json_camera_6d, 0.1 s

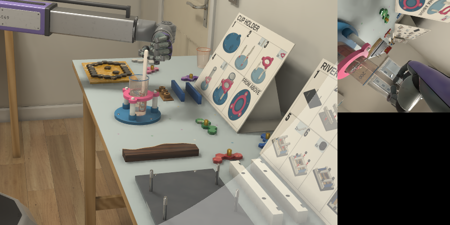R -73 -167 1672, -70 25 -66, 71 29 -64, 0, tips 17 37 104, 19 58 104, 7 33 70, -8 29 64, -17 31 56. Base. Camera 659, 4 -93 -37
{"arm": {"position": [-0.073, -0.167, 1.672], "rotation": [-0.031, 0.923, 0.384, 0.709, 0.291, -0.643], "gripper": 0.000, "thumb": [0.017, 0.037, 0.104], "index": [0.019, 0.058, 0.104], "middle": [0.007, 0.033, 0.070], "ring": [-0.008, 0.029, 0.064], "little": [-0.017, 0.031, 0.056]}, "base": [0.000, 0.000, 0.000]}

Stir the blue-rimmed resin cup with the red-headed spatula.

{"arm": {"position": [-0.100, -0.167, 1.669], "rotation": [-0.030, 0.923, 0.384, 0.709, 0.290, -0.643], "gripper": 0.000, "thumb": [0.018, 0.039, 0.101], "index": [0.020, 0.052, 0.100], "middle": [0.007, 0.033, 0.070], "ring": [-0.008, 0.029, 0.062], "little": [-0.017, 0.031, 0.057]}, "base": [0.000, 0.000, 0.000]}
